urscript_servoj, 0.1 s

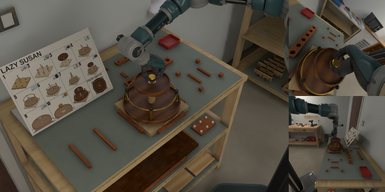R joints 85 29 -109 72 -83 105 7, 522 -200 201, 0 0 -100, -81 -59 0, 25, tips 15 25 124, 24 65 126, 6 66 125, -10 42 56, -22 42 51. Torso joints 869. Base. Camera 511 788 1066, 3 -71 -70, -100 -4 0
servoj([1.4848, 0.5047, -1.9099, 1.2614, -1.4514, 1.8284, 0.1281])
rq_move(188)
set_thumb([0.015, 0.025, 0.124])
set_index([0.024, 0.065, 0.126])
set_middle([0.006, 0.066, 0.125])
set_ring([-0.010, 0.042, 0.056])
set_little([-0.022, 0.042, 0.051])
set_torso([0.869])
set_base([0.000, 0.000, 0.0000])

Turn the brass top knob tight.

servoj([1.4324, 0.5368, -1.8220, 1.1348, -1.2691, 1.8086, 0.4424])
rq_move(226)
set_thumb([0.017, 0.046, 0.118])
set_index([0.022, 0.055, 0.123])
set_middle([0.005, 0.056, 0.122])
set_ring([-0.010, 0.041, 0.056])
set_little([-0.021, 0.041, 0.052])
set_base([0.000, 0.000, 0.0003])
